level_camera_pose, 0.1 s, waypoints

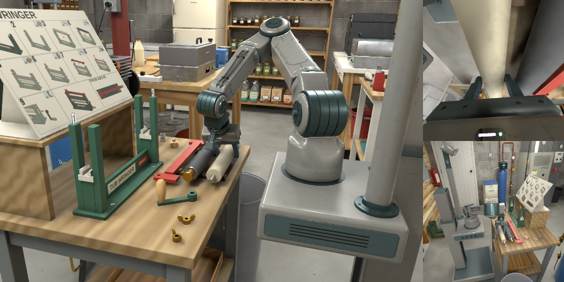R 61 425 1064, 25 85 46, -95 13 27, 52. Base. Camera 461, 1 34 94, 100 -2 0
R515606516525585546405513527052 B500500500

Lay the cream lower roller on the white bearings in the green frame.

R515607516524585547404512527052
